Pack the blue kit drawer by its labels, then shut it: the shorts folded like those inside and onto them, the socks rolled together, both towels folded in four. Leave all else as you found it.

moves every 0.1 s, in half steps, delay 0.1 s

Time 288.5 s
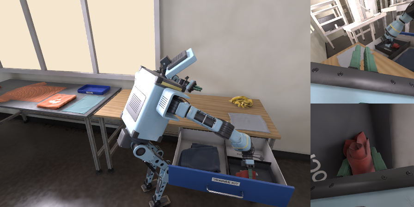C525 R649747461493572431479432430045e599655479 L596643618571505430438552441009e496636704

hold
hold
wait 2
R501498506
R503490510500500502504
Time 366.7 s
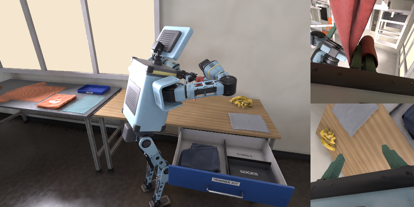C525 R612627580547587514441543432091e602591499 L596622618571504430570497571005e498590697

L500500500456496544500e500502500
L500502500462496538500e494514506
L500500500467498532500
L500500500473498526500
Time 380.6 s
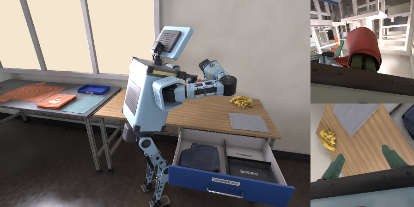C525 R612627580547587514441543432091e602591499 L596630613570519431571468563005e498605698

Le498518499
hold
hold
hold
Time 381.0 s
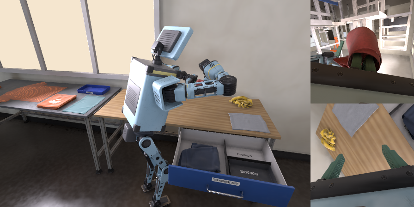C525 R613627580547587514441543432091e602591498 L596630613570519431571468563005e497607699

hold
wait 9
R499490502501500505505 L500500500506502494500e497508501
R496478507502500513500 L500500500515504486500
R491470516502498520500 L500500500522506478500e497506501
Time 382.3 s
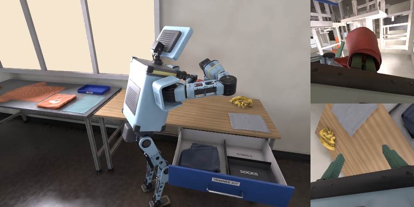C525 R612625581543589515439541432096e602590499 L596630613570520431570461560005e497608698

R488468528503496527505 L500500500528508472500e500506500
R485474542503496530500 L500500500533510468500e497518501
R481484552504496533504 L500500500536512466500e494532499
R478494557504496533500 L499500502538512462500
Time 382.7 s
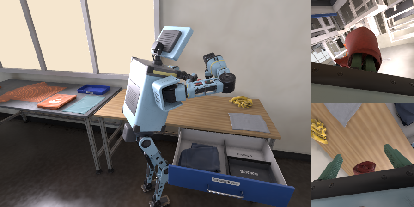C525 R609620588525595518434530431105e602589504 L596630613570520431562436545005e497610699

R477500556505496531504 L500500500538510459500
R474506552503496530500 L500502500537510461500e500510500
R475504548504498528500 L498498499538512462500e498514499
R477506535503498523500 L500500500536510466500
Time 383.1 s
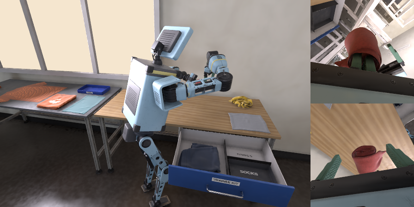C525 R604620600501598521430516430109e602591515 L596630613570519431542411518005e496614698

R481504524503498515500 L500498500532508470500
R488504512 L499500497524508475500
L500500500517506482500
L500500500510502492500
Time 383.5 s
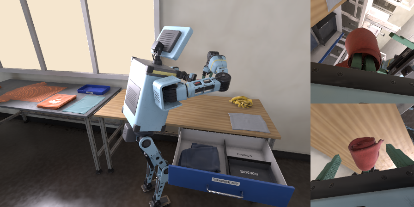C525 R601620605491597522430510430109e601593521 L596630613570519431521402494005e496614698

hold
L500500500
hold
hold
L500500500501500498500
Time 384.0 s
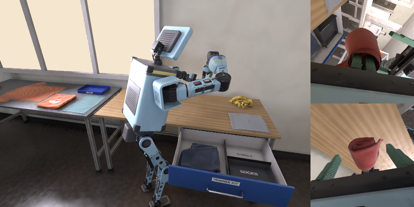C525 R601620605492597522430510430109e601593520 L596630613570520431521402493005e496614698

hold
hold
R498508503
R494518506
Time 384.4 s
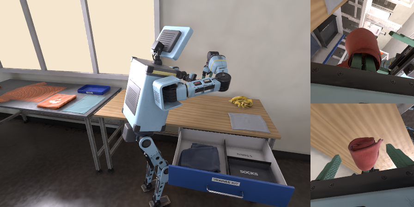C525 R601621605492597522430510430109e601593521 L596630613570520431520402492005e496614698

R489530510
R488536512502500501500
R489540515
R489540515
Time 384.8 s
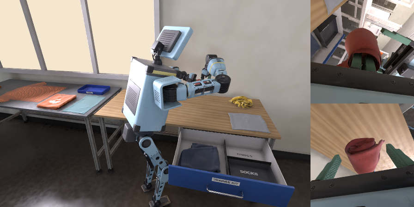C525 R598629607491597523430510430109e602597522 L596630613570520432520402492005e496614698

R487540514
R487540514
R491532511
R493522508e501504503
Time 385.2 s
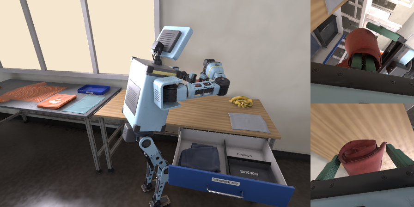C525 R596637610491597523430510430109e601602523 L596630613570520432520402493005e496614698

R495512504
hold
hold
R501500498500500500494
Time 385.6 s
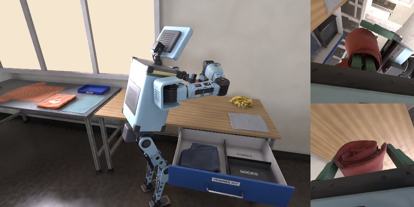C525 R595638611491597523430510430109e602602524 L596630613570520431520402492005e496615698

R500500500
hold
hold
R502500501500500500484
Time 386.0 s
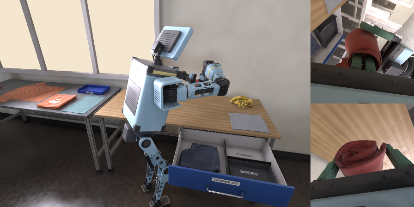C525 R595638611491597523430510430103e602602524 L596630613570520432520402493005e496615698

hold
R502500501500500500490
R503500502500500500490
R502500504500500500490
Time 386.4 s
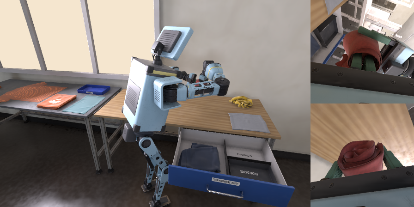C525 R596638611491597523430510430077e602602524 L596630613570520431520402493005e496615698

R502500504500500500490
R503500502500500500490
R503500502500500500490
R502500501500500500490
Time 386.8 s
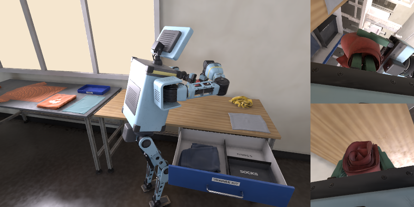C525 R596638612491597523430510430057e601602524 L596630613570520431520402493005e496615698

R500500500500500500490
R500500500500500500490
R500500500500500500490
R500500500500500500490
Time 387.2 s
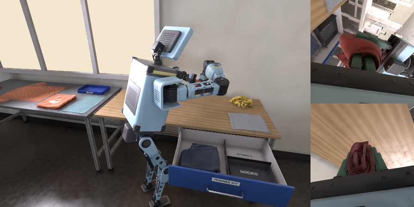C525 R597638612491597523430510430040e601602525 L595630613570520431520402492005e496615698

R500500500500500500490
R500500500500500500490
hold
L501500503499500502514
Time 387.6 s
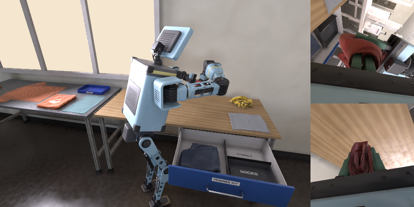C525 R597638612491597523430510430036e601602525 L595630613570520431520402492005e496615698

L501500503499500502508
hold
hold
hold
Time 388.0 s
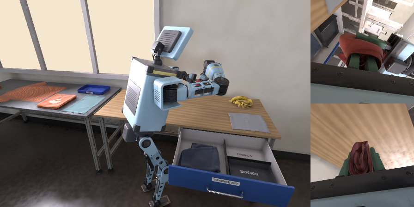C525 R597638612490597522430509429035e601602525 L595630613570520431519402491012e496614698

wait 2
R503500499
R507502495
R512504491501502498490
R512504488501500498496
R516504484
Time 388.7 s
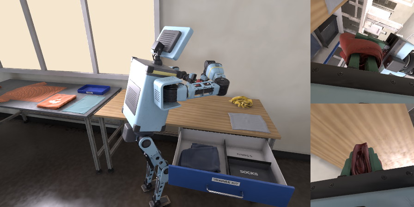C525 R599639610491597522429509430028e602602523 L595630613570520431520402492013e496614698

R520506482
R522506478
R522506478
R521506480
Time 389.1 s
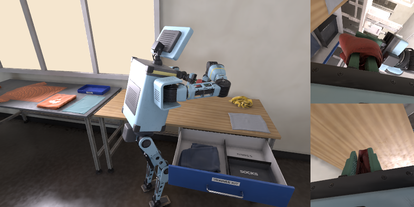C525 R603640606491597522430510430027e603603519 L596630613570520431520402492013e496614698

R521506480
R521506480
R521506480
R521506480
